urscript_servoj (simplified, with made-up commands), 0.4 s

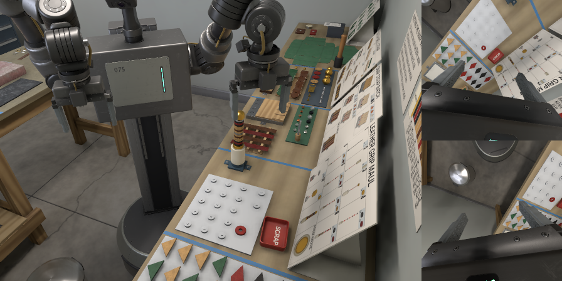R joints 161 9 -141 111 -34 55 -172, 436 -141 338, 0 0 -100, 0 100 0, 110. L joints 143 8 -147 64 -84 64 121, 573 271 390, 0 0 -100, 0 100 0, 110. Torso joints 701. Base. Camera 1179 21 787, -78 17 -60, 23 97 -3
right: servoj([2.8080, 0.1601, -2.4532, 1.9367, -0.5936, 0.9527, -3.0102])
right: rq_move(0)
left: servoj([2.4938, 0.1443, -2.5593, 1.1115, -1.4611, 1.1256, 2.1082])
left: rq_move(0)
set_torso([0.701])
set_base([0.000, 0.000, 0.0000])

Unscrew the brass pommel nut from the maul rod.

right: servoj([2.8104, 0.1604, -2.4510, 1.9393, -0.5936, 0.9518, -3.0074])
left: servoj([2.4966, 0.1494, -2.5532, 1.1176, -1.4619, 1.1200, 2.1117])
set_base([0.015, 0.000, 0.0036])
